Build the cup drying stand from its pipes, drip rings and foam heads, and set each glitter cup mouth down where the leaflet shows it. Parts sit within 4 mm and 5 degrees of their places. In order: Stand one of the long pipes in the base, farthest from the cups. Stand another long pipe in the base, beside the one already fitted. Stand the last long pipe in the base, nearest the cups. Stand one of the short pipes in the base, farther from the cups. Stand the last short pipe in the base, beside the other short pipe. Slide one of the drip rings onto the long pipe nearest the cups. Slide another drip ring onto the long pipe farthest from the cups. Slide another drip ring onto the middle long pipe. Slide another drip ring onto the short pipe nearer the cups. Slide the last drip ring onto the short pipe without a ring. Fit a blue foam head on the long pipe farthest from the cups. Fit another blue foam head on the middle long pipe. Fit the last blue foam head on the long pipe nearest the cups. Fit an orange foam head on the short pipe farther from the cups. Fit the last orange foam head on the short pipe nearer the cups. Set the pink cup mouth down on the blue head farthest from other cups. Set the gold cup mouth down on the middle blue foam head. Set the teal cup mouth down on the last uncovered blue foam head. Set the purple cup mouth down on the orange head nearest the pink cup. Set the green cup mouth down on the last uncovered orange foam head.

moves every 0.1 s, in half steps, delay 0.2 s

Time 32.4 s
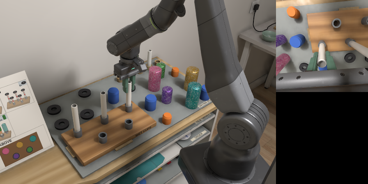C538 R497677474500600500422500438029e537549426

hold
R503486500
R503468500
R502446501
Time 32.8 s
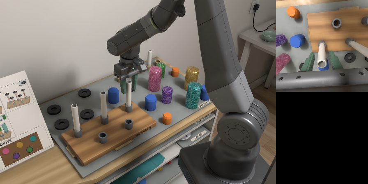C538 R497677474500600500422500438041e538549426

R502432507
R504438524
R504458548
R503484572
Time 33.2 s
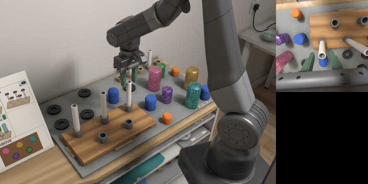C538 R497665475500600501422500438041e544545423

R503506593
R503518603
R503524606500500500500
R504528605
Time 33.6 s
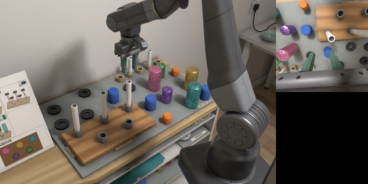C538 R498663492500600500422500438041e540550433

R504528605
R504526605
R504526605
R504526602
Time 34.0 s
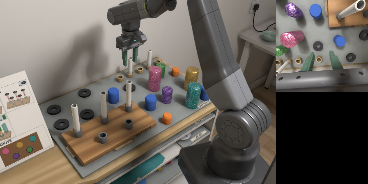C538 R498669515500600500422500438041e535561449

R504526599
R504522586
R505518566
R502510541
